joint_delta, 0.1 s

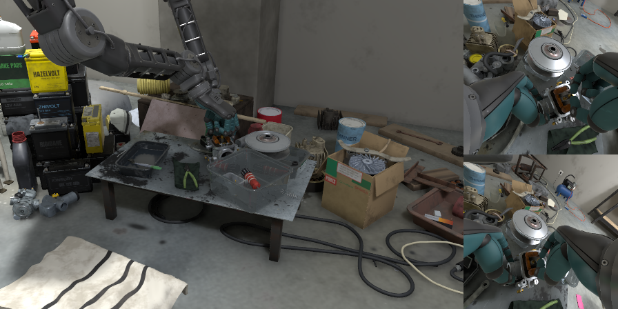R joints 24 0 -63 60 -17 -66 89, 488 12 101, 0 0 -100, 94 -35 0, 0, tips 18 37 107, 19 56 108, 7 43 74, -10 41 66. L joints 58 15 -137 52 57 10 116, 477 65 58, -28 -70 -66, -89 -8 46, 18, tips 15 -23 124, 15 -69 125, 7 -43 68, -10 -42 61. Torso joints 9. Base. Camera 459 -1126 639, 4 89 -46, 100 -4 2

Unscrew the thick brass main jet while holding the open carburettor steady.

R500500500501500500500500t500502499i500496500m500500500r500500500 L498501502500500499497485t499496499i500503499m500500500r500500500
